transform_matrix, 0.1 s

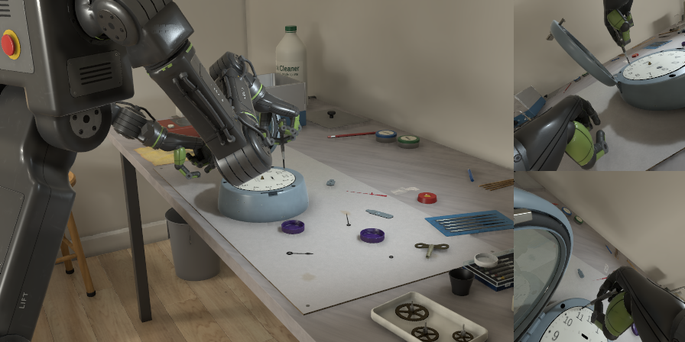R 497 -166 124, 5 -10 -99, 82 -56 10, 0, tips 18 35 106, 19 53 108, 7 45 63, -10 43 56, -22 42 51. L 449 47 25, 16 -34 -93, -83 47 -31, 3, tips 17 -34 107, 18 -60 107, 6 -43 74, -10 -40 66, -21 -39 59. Base. Camera -638 -989 554, 74 59 -33, 61 -79 -4
right matrix: 0.563 0.825 0.052 0.497 0.825 -0.556 -0.105 -0.166 -0.058 0.102 -0.993 0.124; gripper: 0.000; thumb: 0.018 0.035 0.106; index: 0.019 0.053 0.108; middle: 0.007 0.045 0.063; ring: -0.010 0.043 0.056; little: -0.022 0.042 0.051
left matrix: -0.541 -0.827 0.156 0.449 -0.815 0.469 -0.340 0.047 0.208 -0.311 -0.927 0.025; gripper: 0.003; thumb: 0.017 -0.034 0.107; index: 0.018 -0.060 0.107; middle: 0.006 -0.043 0.074; ring: -0.010 -0.040 0.066; little: -0.021 -0.039 0.059
base: 0.000 0.000 0.000

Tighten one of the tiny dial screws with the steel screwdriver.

right matrix: 0.565 0.824 0.045 0.497 0.822 -0.558 -0.113 -0.168 -0.068 0.101 -0.993 0.122; thumb: 0.019 0.048 0.100; index: 0.022 0.040 0.099
left matrix: -0.541 -0.827 0.156 0.449 -0.815 0.470 -0.338 0.046 0.206 -0.310 -0.928 0.025; middle: 0.006 -0.043 0.073
